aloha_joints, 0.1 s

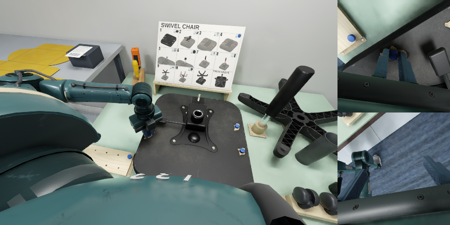R joints 86 105 -81 130 -86 94 -154, 267 -422 250, -1 0 -100, 0 -100 0, 110. L joints 45 69 -67 125 66 -83 -61, 332 284 93, 0 0 -100, 91 -42 0, 19. Torso joints 259. Base. Head 32 48. Camera 96 41 585, 57 35 -74, 52 -85 0
[0.779, 1.210, -1.169, 2.183, 1.155, -1.442, -1.060, 0.18, 1.498, 1.828, -1.416, 2.272, -1.498, 1.633, -2.692, 1.00, 0.259, 0.000, 0.000, 0.000, 0.552, 0.837]

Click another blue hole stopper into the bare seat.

[0.775, 1.214, -1.168, 2.186, 1.153, -1.434, -1.058, 0.27, 1.499, 1.827, -1.416, 2.272, -1.498, 1.633, -2.692, 1.00, 0.259, 0.000, 0.000, 0.000, 0.552, 0.837]
